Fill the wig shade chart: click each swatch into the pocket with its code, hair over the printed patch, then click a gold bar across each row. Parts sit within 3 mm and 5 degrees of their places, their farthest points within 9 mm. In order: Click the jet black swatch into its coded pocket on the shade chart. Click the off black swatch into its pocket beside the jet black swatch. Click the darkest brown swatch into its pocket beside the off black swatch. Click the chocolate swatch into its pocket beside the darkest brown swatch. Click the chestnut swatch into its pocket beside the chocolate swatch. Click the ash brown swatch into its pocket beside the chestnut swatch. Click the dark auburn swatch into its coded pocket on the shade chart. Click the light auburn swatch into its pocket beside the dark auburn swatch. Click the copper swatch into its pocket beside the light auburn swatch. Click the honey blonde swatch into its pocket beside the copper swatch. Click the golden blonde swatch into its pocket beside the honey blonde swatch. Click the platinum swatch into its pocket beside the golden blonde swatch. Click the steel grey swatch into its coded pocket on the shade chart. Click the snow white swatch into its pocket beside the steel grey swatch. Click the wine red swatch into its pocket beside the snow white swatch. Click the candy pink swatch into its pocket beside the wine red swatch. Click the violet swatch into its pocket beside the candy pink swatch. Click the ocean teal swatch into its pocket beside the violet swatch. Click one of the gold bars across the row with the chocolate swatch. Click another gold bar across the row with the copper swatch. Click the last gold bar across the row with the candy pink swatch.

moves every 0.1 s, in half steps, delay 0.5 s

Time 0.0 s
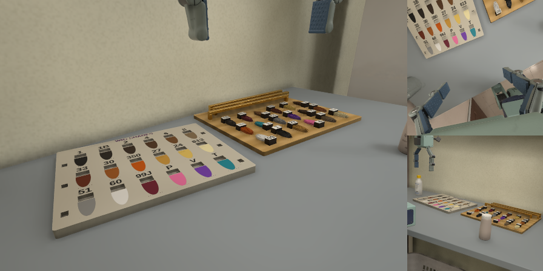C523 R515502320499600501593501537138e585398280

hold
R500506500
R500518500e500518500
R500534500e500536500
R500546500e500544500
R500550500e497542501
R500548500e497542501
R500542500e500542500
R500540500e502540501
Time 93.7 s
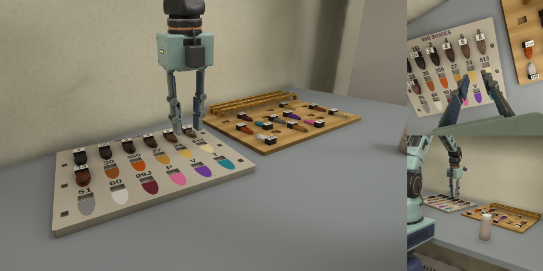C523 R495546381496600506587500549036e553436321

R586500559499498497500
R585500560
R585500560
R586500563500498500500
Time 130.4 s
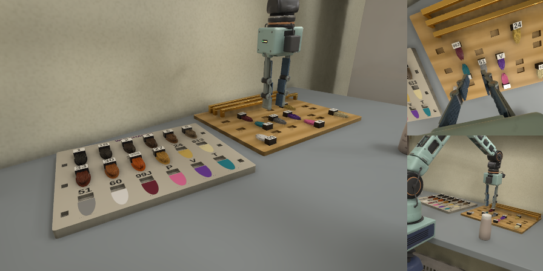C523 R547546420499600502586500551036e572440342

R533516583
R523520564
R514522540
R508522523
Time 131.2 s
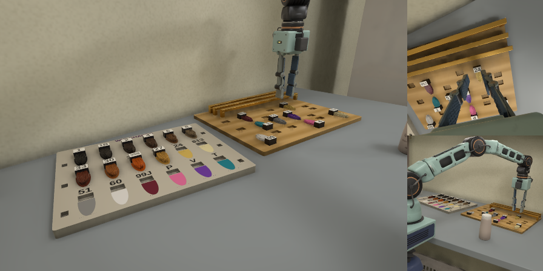C523 R563550455499600503585500553036e579469367

hold
hold
hold
hold
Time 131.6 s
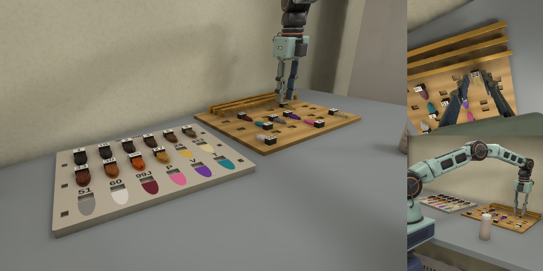C523 R564553456498600504585500553036e579471368

hold
R499506502
R499512502
R500516500
R500514500
R500512500
R500508500
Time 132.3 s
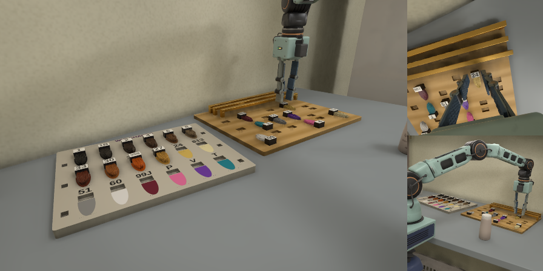C523 R564553456498600504585500553036e579471368

R500504500
hold
R500500500500500500464
hold
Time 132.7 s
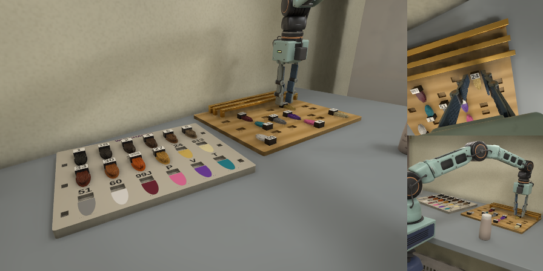C523 R564556456498600504585500553036e579472368

hold
hold
hold
hold
R500498500
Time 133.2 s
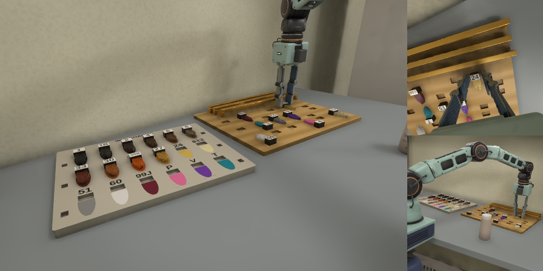C523 R564557456498600504585500553032e579472368

R500488500
R498476499
R497464494
R496460484
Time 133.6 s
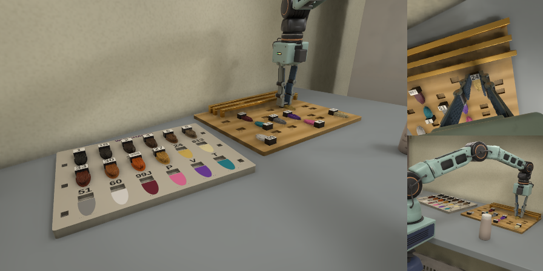C523 R564557456498600504585500553023e579472368

R490464465500502500500
R483472444
R474482421498502499500
R465490404
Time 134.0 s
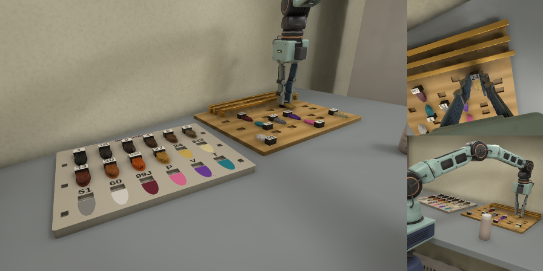C523 R564554456498600504585500553023e579470367

R462496397498502499500
R461498399
R456500403497502498500
R452500408
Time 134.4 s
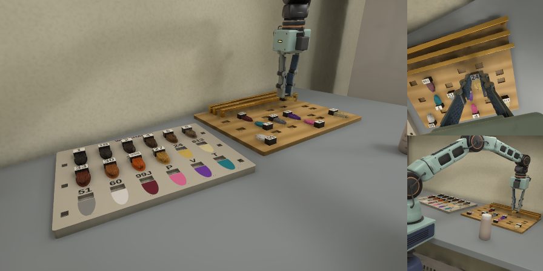C523 R561547447498600504585500552023e577455358

R447500412
R443500419497502501500
R434500425
R429500431498502499500
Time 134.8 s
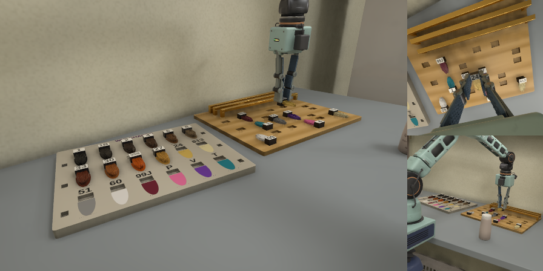C523 R552546425498600504586499551023e574440343

R424500436498502499500
R420500443497502501500
R414500448497502501500
R409500454
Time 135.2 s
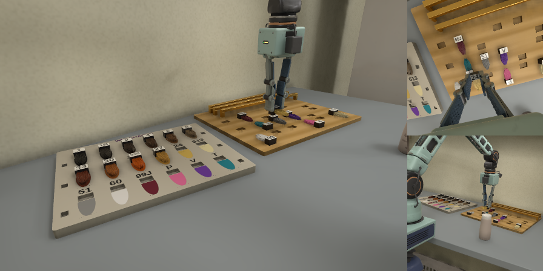C523 R538546405499600503587500550023e570434333

R404500459498502499500
R399500463
R395504465499502502500
R398508469
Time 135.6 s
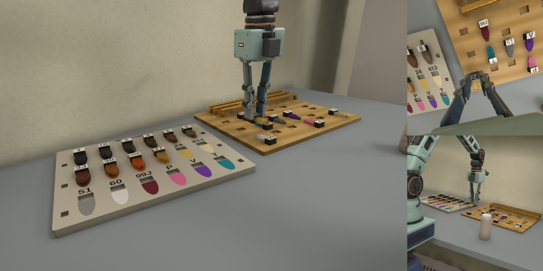C523 R523546393499600502587500549023e564433327

R414514476499502502500
R434522483
R456524489
R476524493
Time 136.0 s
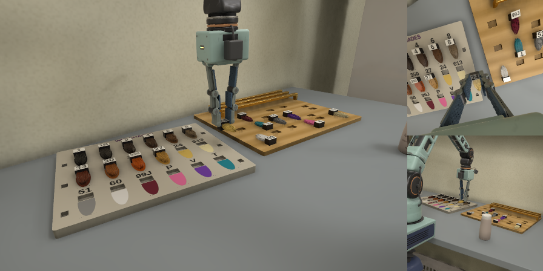C523 R502546384500600501588500548023e554438326

R491520499
R497516501
R500508500
R503504499
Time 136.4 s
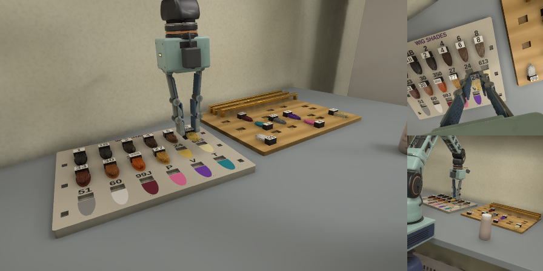C523 R484550379500600500589500546023e545445327

hold
hold
hold
hold
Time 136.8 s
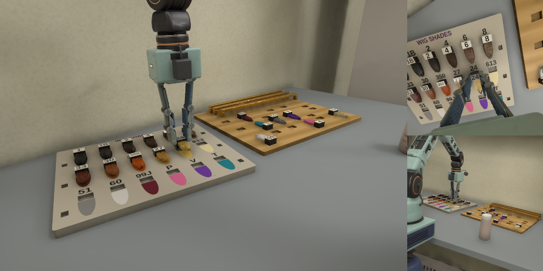C523 R482554379499600500589501546023e543447327

hold
R499500502
hold
R500502500
R502504501
R502512501
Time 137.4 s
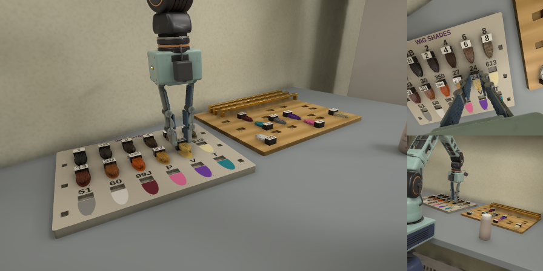C523 R483554379499600500589501546023e544447327

R500516500
R500514500501502498500
hold
hold
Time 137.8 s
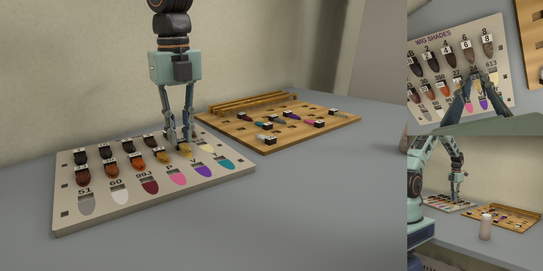C523 R483554379499600500589501546023e543447328

R500522500
R500536500
R500542500
R500546500
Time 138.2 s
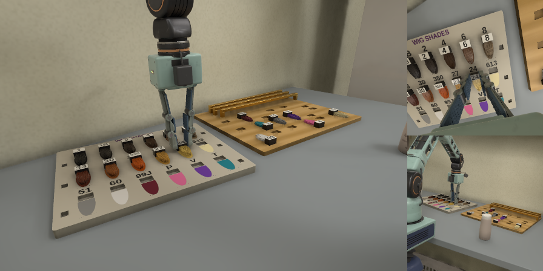C523 R483556379499600501589500546023e543448328

R502534501
R500522500
R500510500
R500502500
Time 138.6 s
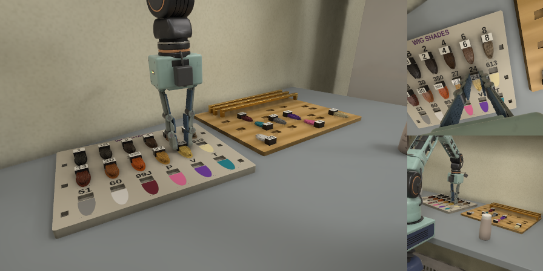C523 R483556379499600501589501546023e542448328

R499500502
hold
hold
R499498502
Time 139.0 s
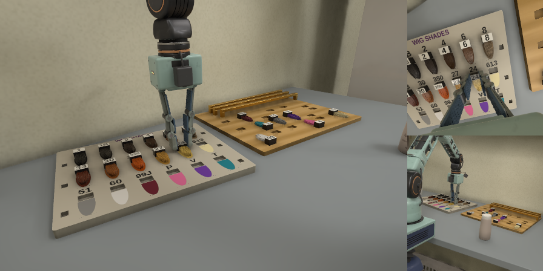C523 R483556379499600501589501546023e543448328

R499496502
hold
hold
R500500500500500500500
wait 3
R500500500500500500513
hold
hold
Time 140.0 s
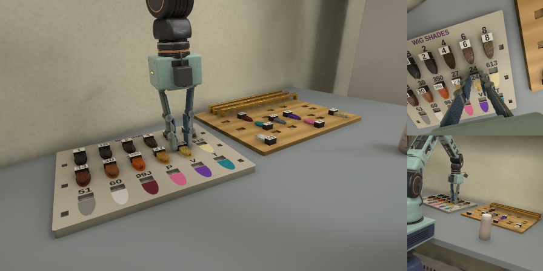C523 R483556379499600501589501546023e543447327

hold
R500496500
R500484500
R502472501
R509464501
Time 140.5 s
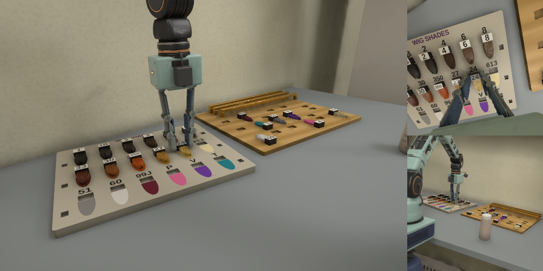C523 R483556379499600501589501546036e543447327

R522466501500498500500
R544472500
R564478500
R590486501
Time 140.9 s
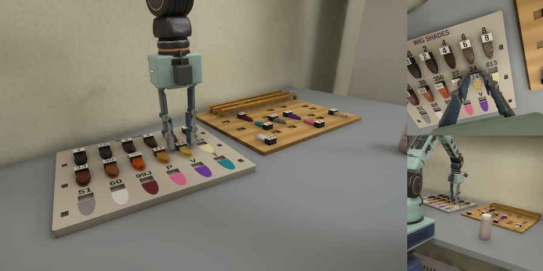C523 R483554379499600501589501546036e544446327

R606494503500498500500
R611498504
R609498507501498498500
R604500511
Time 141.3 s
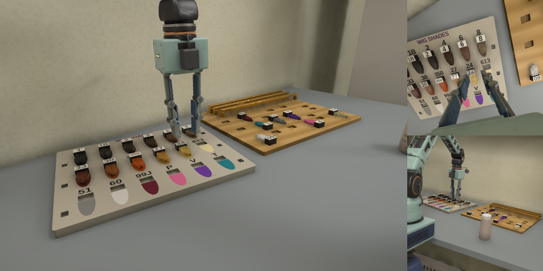C523 R489547379499600501589501547036e550439325

R604500516
R603500522498498499500
R597500528
R596500534501498498500
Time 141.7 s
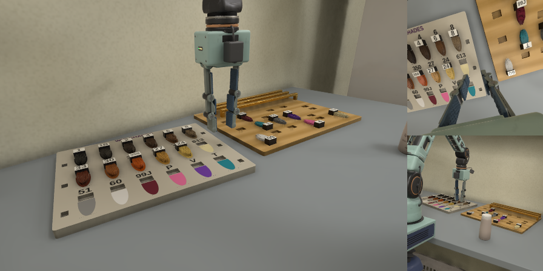C523 R515546380498600502588501548036e564430321

R594500538501498498500
R590500545
R586500552500498500500
R583500557
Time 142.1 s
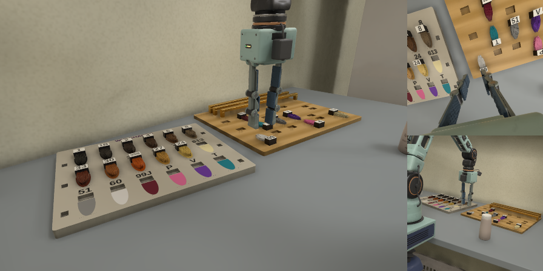C523 R535546384498600502587501549036e573426321

R581500563503498499500
R580502569
R576500573
R574502577500498500500
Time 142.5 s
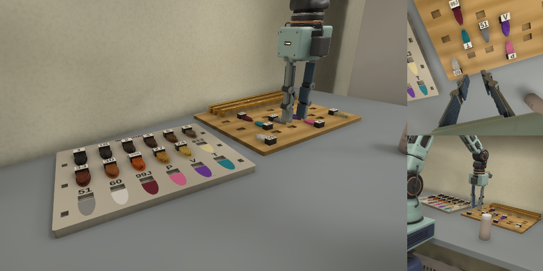C523 R555546393498600502587500550036e580426324

R572502580
R570504584502498501500
R563508580
R552516567
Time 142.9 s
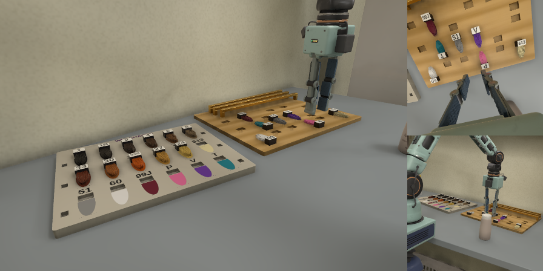C523 R573546407498600503586500551036e584430333

R538522550503500499500
R522526531
R512522516
R503518506
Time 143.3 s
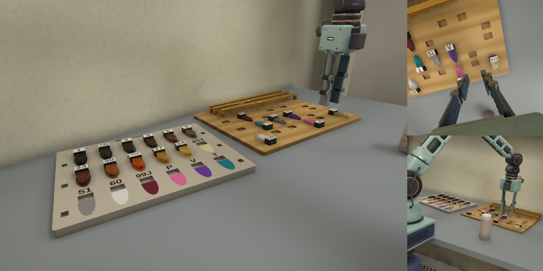C523 R588547424498600503585501552036e590438346

R499512502
R498508499
hold
hold
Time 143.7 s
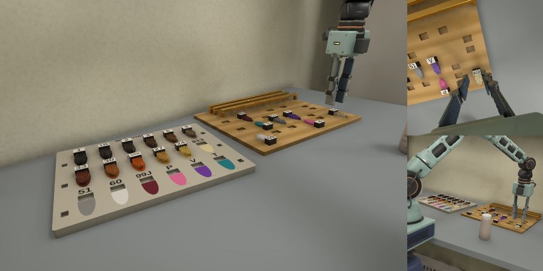C523 R595551434498600503585500553036e592445353

hold
hold
hold
hold
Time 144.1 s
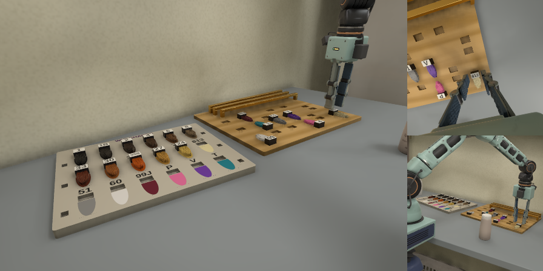C523 R596554434498600504585500553036e592445353

R500506500
R500512500
R500514500
R501514498
R501512498
R500508500
hold
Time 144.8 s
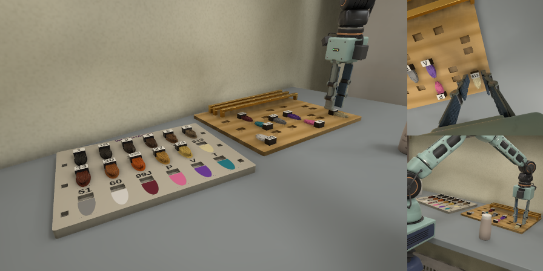C523 R596555434498600504585500552036e592446354

hold
R500500500500498500464
hold
hold
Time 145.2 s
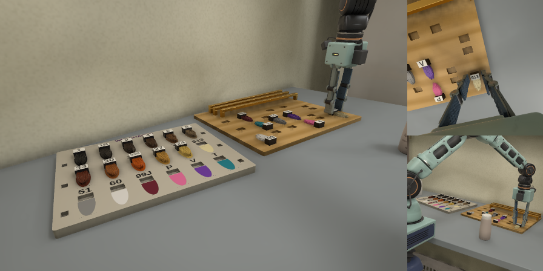C523 R596557434498600504585500552036e592447354

hold
hold
hold
R500496500
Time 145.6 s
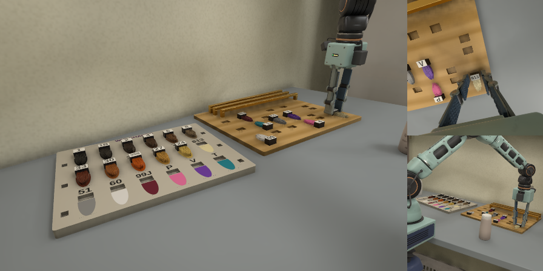C523 R596558434498600504585500553026e592447354

R500486500
R498476499
R494466494
R488460489
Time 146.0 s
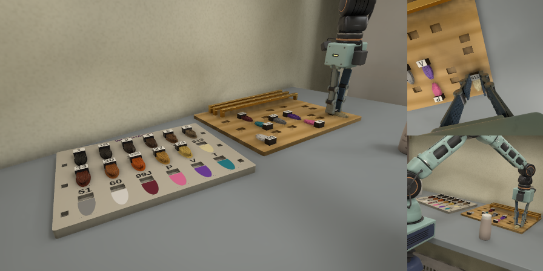C523 R596558434498600504585500553023e592447354

R473464475500502500500
R456472461498502499500
R437482445498502499500
R420490434498502499500
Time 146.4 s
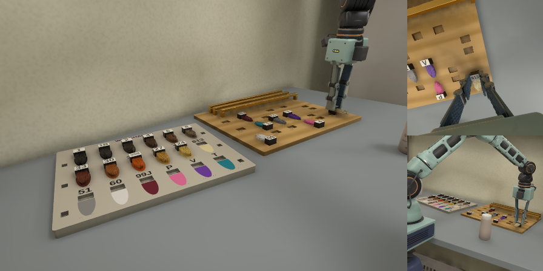C523 R595552433498600504585500553023e592444352

R414496430498502499500
R410500432
R411500435497502501500
R410500439
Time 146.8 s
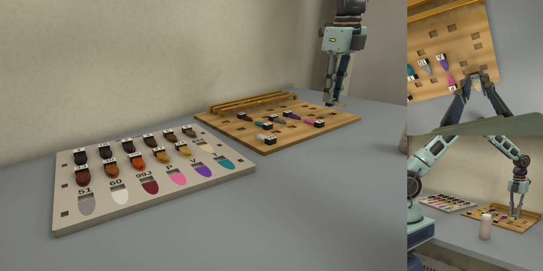C523 R586547425498600504585500552023e588438345

R408500443498502499500
R404500447498502499500
R401500452497502501500
R400500457497502501500
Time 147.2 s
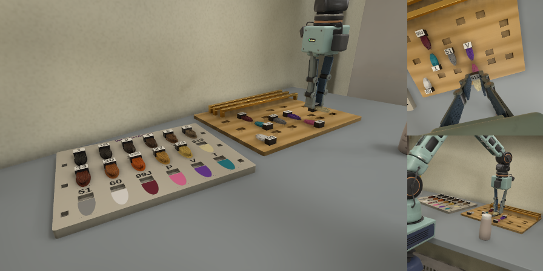C523 R564546409499600503586500551023e581431335

R400500461
R396500464500502500500
R393500469
R393502473499502502500
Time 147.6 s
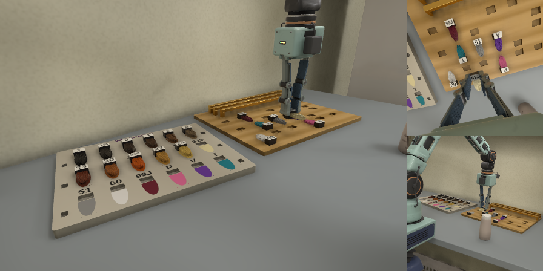C523 R546546399499600502587500550023e574430329

R392502475499502502500
R393506478499502502500
R409514482500502500500
R429522487
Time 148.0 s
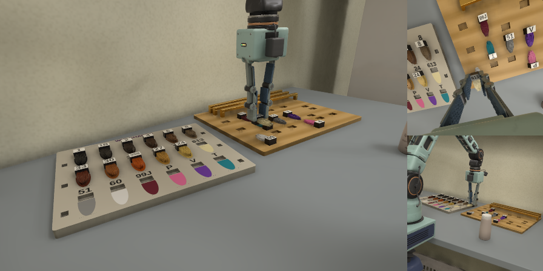C523 R520546390500600502588499548023e565432327

R457526491499502502500
R477526496
R491520499
R498514499
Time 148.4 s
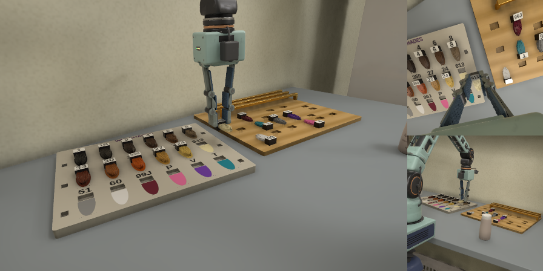C523 R501548386500600501588500547023e554439328

R501508498
R500504500
hold
hold
